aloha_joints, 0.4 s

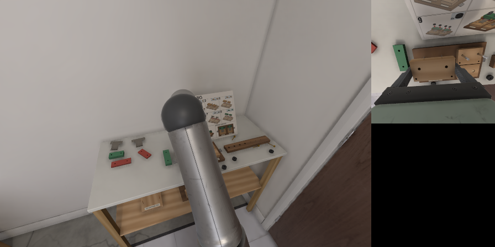R joints -14 36 -30 92 20 58 -22, 588 -74 105, 0 0 -100, -1 -100 0, 103. Torso joints 451. Base. Camera 16 123 678, 77 -25 -59, -31 -95 0
[-0.240, 0.621, -0.530, 1.612, 0.354, 1.005, -0.387, 0.94, 0.451, 0.000, 0.000, 0.000]

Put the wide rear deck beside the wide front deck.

[-0.235, 0.630, -0.522, 1.618, 0.358, 0.989, -0.399, 0.84, 0.451, 0.000, 0.000, 0.000]
